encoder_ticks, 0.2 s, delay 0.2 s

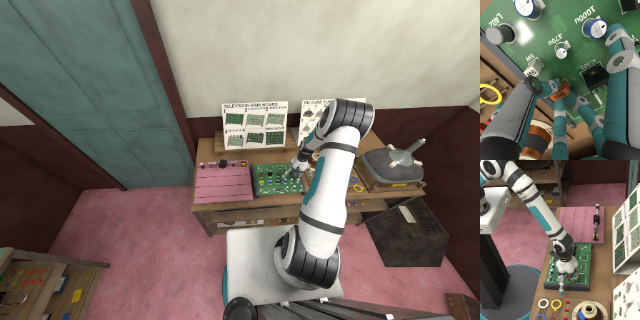R joints 24 49 102 0 29 -25, 538 -209 57, 0 0 -100, 100 2 0, 7, tips 0 -12 146, 90 -29 145, 6 10 145, -7 9 146, -90 -29 145. Torso joints 671. Base. Camera 14 181 910, 61 -5 -79, -8 -100 0
2317,2602,3209,2047,2381,1769,7,0,-12,146,90,-29,145,6,10,145,-7,9,146,-90,-29,145,671,0,0,2048

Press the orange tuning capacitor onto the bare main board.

2317,2597,3213,2048,2381,1768,5,0,12,129,90,-29,145,-5,-7,132,7,-9,131,-90,-30,145,670,0,0,2048
